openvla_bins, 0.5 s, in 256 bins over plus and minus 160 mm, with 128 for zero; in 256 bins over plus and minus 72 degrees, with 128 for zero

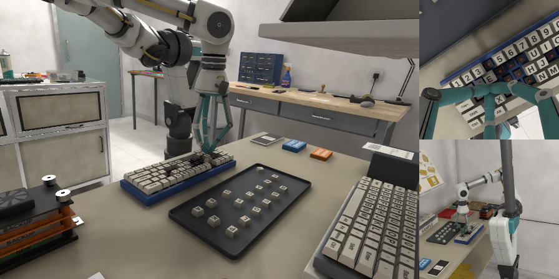R -3 23 662, -6 94 32, -97 -13 20, 0, tips 0 -5 200, 6 4 200, -6 4 200. Base. Camera 300, 7 -94 -33

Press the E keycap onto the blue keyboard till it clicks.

130 142 124 128 128 128 0 128 128 128 128 128 128 128 128 128 128 128 128
